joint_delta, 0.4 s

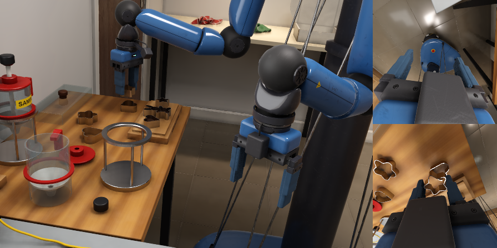R joints 16 3 105 0 -107 39, 436 -319 79, 1 0 -100, -82 -58 0, 48. L joints 17 -11 125 0 -114 8, 339 296 110, 0 0 -100, 42 -91 0, 94. Torso joints 737. Base. Camera 715 796 507, -36 -83 -42, -93 37 8

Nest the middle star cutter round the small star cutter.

R497373631503492443495 B500500500
